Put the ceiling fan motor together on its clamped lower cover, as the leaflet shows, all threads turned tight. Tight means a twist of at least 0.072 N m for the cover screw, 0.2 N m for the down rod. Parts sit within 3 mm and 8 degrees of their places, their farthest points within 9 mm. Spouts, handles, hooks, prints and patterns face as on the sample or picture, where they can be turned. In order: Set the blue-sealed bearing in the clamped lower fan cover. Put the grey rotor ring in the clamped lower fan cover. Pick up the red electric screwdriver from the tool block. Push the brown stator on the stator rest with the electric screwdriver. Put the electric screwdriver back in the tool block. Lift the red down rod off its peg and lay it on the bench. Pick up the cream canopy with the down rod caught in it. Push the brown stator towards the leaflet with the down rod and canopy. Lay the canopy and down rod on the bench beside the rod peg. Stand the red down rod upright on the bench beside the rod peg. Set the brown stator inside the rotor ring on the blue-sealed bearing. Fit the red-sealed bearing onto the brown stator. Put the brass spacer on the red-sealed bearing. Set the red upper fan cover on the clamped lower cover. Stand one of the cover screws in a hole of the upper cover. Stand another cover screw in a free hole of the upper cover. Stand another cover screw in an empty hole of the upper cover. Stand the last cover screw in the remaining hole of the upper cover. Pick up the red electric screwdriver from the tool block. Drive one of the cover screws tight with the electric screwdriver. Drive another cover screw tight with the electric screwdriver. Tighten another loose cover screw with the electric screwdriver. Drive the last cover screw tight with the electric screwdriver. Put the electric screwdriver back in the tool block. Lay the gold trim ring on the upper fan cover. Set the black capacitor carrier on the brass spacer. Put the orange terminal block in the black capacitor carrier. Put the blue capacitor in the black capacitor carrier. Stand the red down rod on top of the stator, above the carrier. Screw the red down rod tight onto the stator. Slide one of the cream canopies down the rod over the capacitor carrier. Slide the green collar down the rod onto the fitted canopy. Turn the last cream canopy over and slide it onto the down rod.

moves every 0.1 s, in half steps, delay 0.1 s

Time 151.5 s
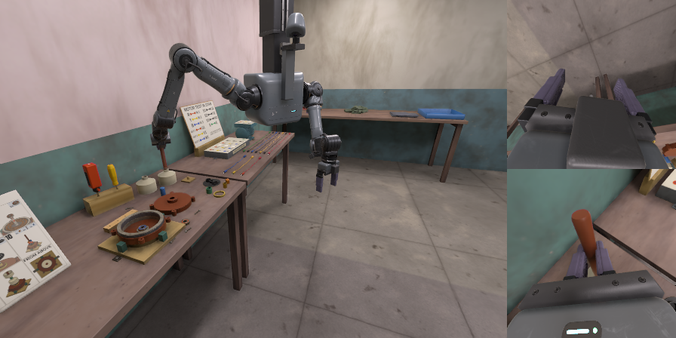C522 R366592568465560572590500544020e427484514 L581627498500600500419500442094e592601582

R512494476524500512500
R511496478522500509500
R510498480518500508500
R509498480518500510500
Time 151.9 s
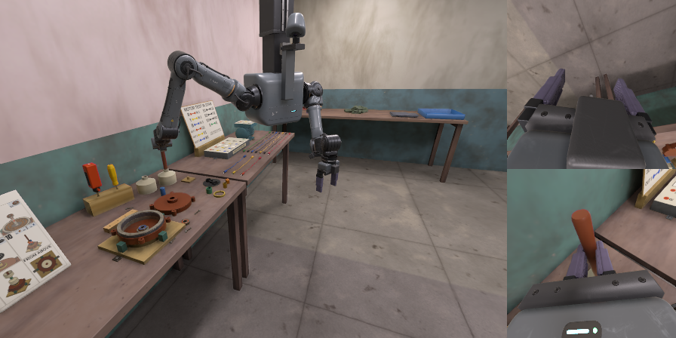C522 R369591564461545580590500544020e427491508 L581627498500600500419500442094e592601582

R508500482518500510500
R506506489
R501510496504500501500
R498510499
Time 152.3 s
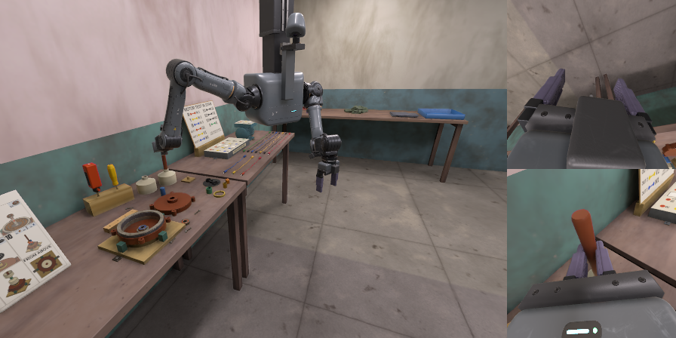C522 R370592561459537584590500544020e426498506 L582627498500600500419500442094e592601582

R500510500
R500508500
hold
hold
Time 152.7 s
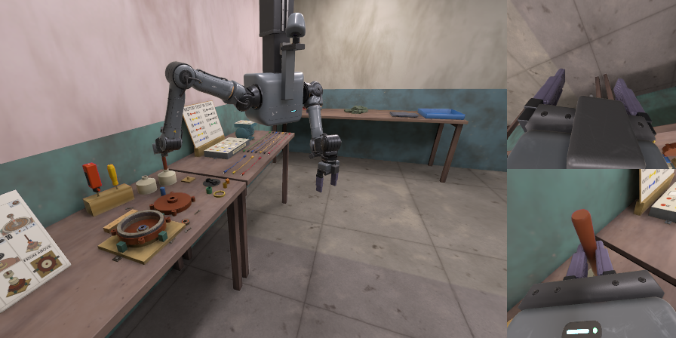C522 R370594561459537584590500544020e425499506 L581627498500600500419500442094e592601582

hold
R496500505495500496500
R494502513489500494500
R488500524483500493500
R483498532478500489500
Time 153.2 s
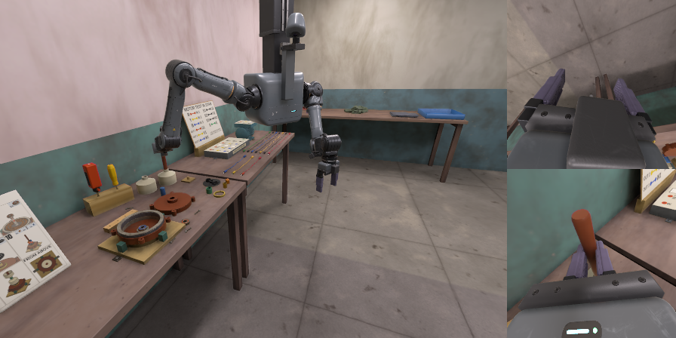C522 R369594563461543581590500544020e426495507 L581627497500600500419500442094e592601582

R482498536476500488500
R485500535478500489500
R485502535478500489500
R484502537478500489500
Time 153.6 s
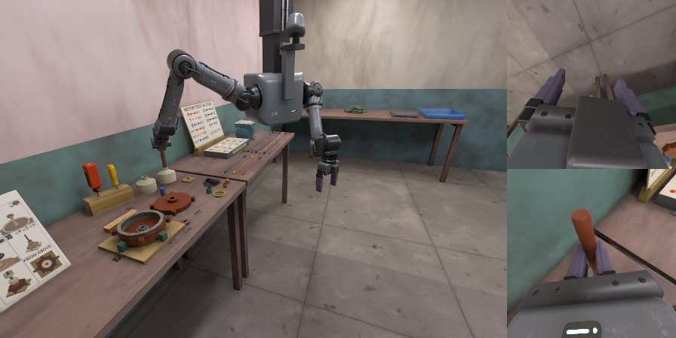C522 R365594571465559573590500544020e426486513 L581627498500600500419500442094e592601582

R482506536476500490500
R482508536476500490500
R483510534478500489500
R483512532478500489500
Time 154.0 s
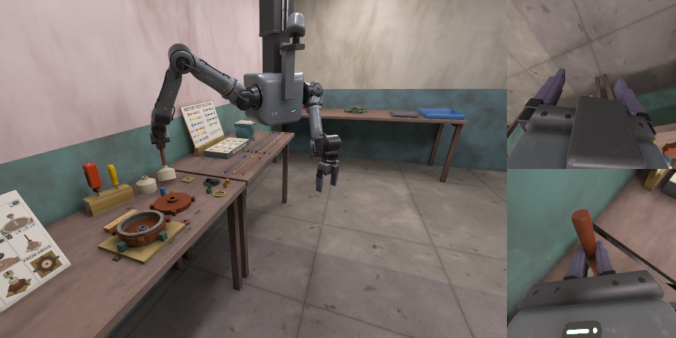C522 R361595580471574561590500544020e423482521 L581627498500600500419500442094e592601582

R485514533478500489500
R485514533478498489500
R485518533478500489500
R484518531478500491500
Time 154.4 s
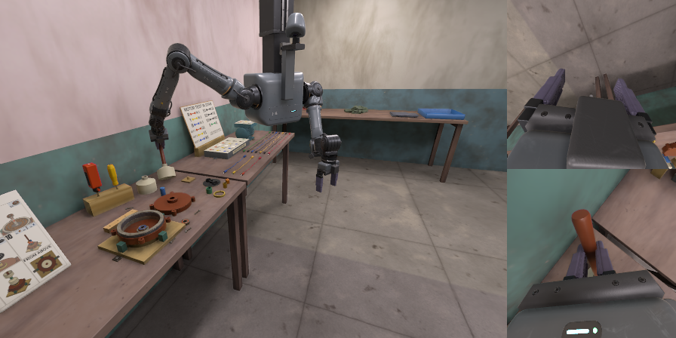C522 R357598587478585547590500544020e418483530 L581627498500600500419500442094e592601582

R492514518478496489500
R501508504480494490500
R507500490480492490500
R512496481480490490500
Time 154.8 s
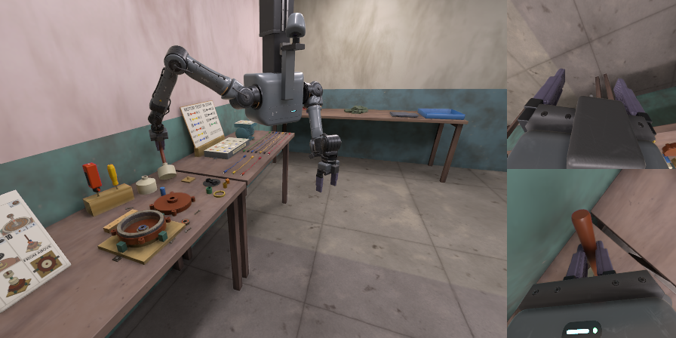C522 R356602590484593532588499547020e415482539 L582627498500600500419500442094e592601582

R513496479480488490500
R513496479480490490500e503482543
R511496485484492491500e503480545
R507496490489494494500e502486539
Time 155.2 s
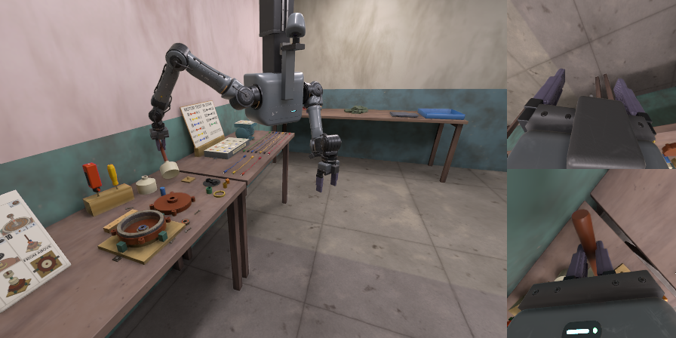C522 R359601585490598517584500554020e415478547 L581627498500600500419500442094e592601582

R504498493493496496500e501492523
Re501498511
R501498498
hold
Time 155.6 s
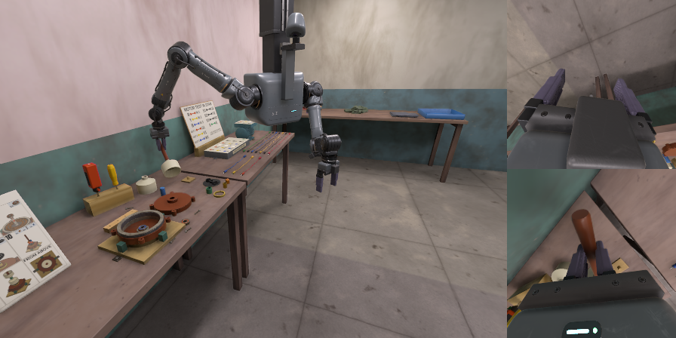C522 R360601584492599512583500556020e416477550 L581627498500600500419500442094e592601582

hold
hold
R507510492494494492500e495504515
R513522479490488484500e488510530
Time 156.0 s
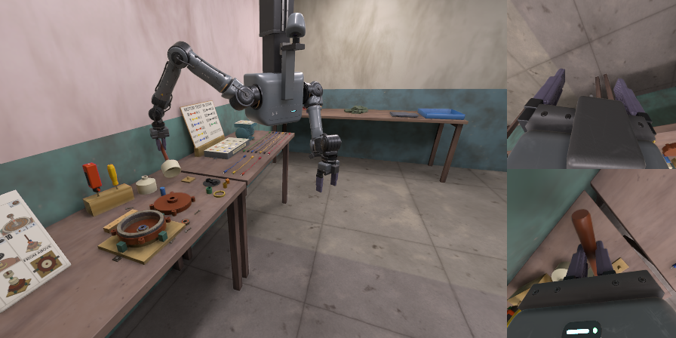C522 R361602583494599511582499557020e415478551 L581627497500600500419500442094e592601582

R519532468488484479500e484516537
R522540459484482476500e480524544
R525546455481480475500e477532547
R527546456480480477500e476538549
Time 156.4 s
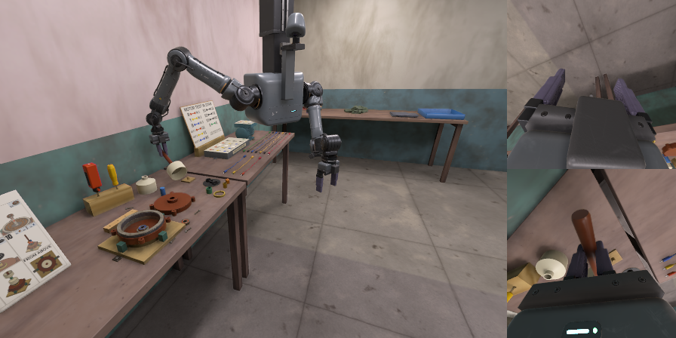C522 R365610575510599500572493569020e411483560 L581627498500600500419500442094e592601582

R527546456480480477500e477542552
R525544453478480476500e477548552
R525544453478480478500e478554550
R524544457476480478500e480562548
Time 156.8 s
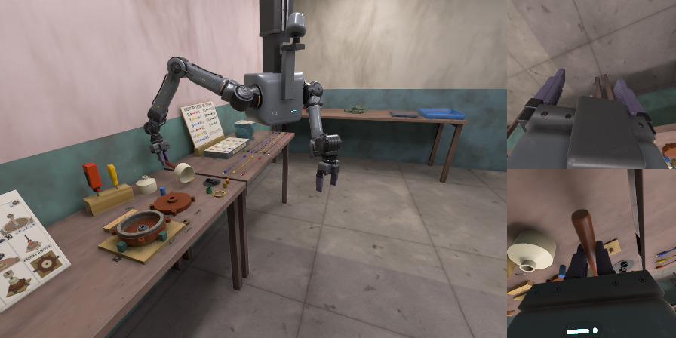C522 R371621565529595487559493580020e406493571 L581627498500600500419500442094e592601582

R523546461475482479500e480572548
R519546468477482480500e484576545
R512534481483488486500e490560532
R505520491492496493500e496536520
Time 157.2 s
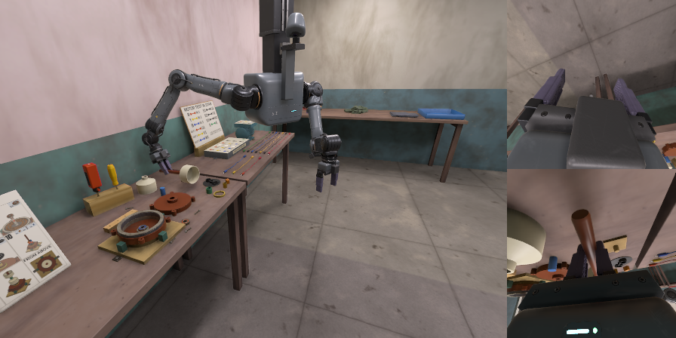C522 R375630558544587476548500588020e402509580 L582627498500600500419500442094e592601582

R500508500e499516510
R498502499498498499500e499506502
Re499504502
hold
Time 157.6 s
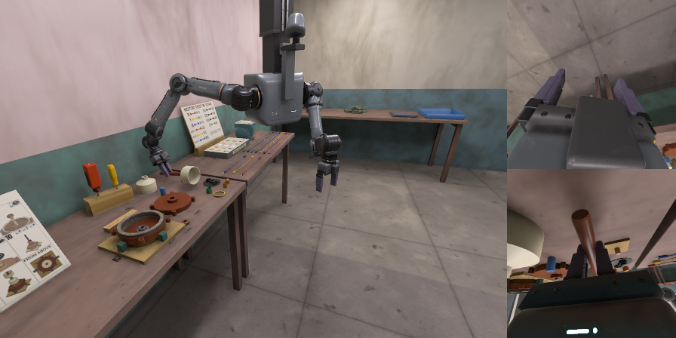C522 R375632558545586476547501588020e402511582 L581627498500600500419500442094e592601582

hold
R500500500501500498500
hold
hold
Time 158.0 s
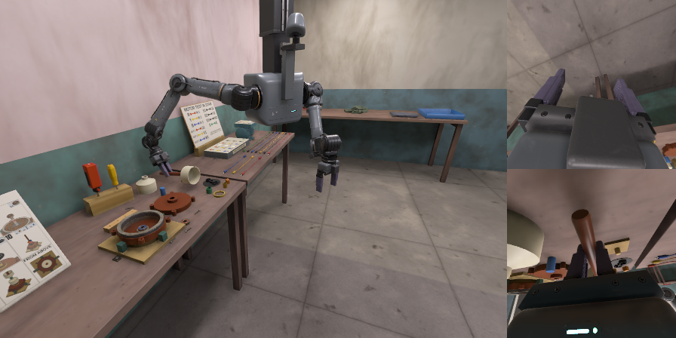C522 R375632558545586476547500588020e402511581 L581627498500600500419500442094e592601582

hold
R500506500
R500516500e499516508
R500524500e498528512
R500526500e498530512
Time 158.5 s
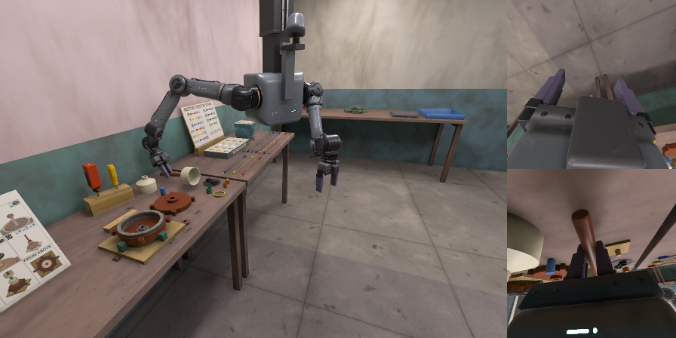C522 R375634558545586476547500588020e402515583 L581627498500600500419500442094e592601582

R500520500e498524506
R500512500e499516504
R499506502
R498504499
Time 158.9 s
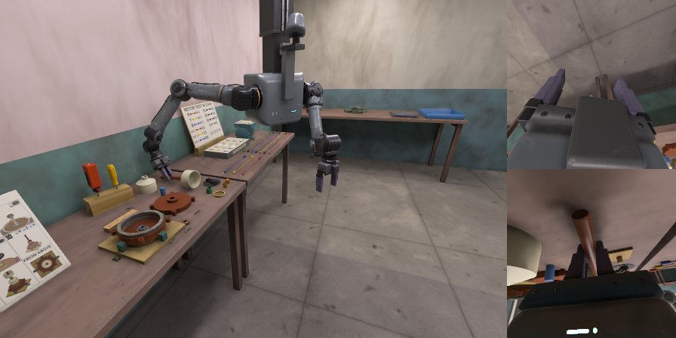C522 R375638558545586476547500588020e401519584 L581627498500600500419500442094e592601582

hold
hold
hold
R502502501499500502518
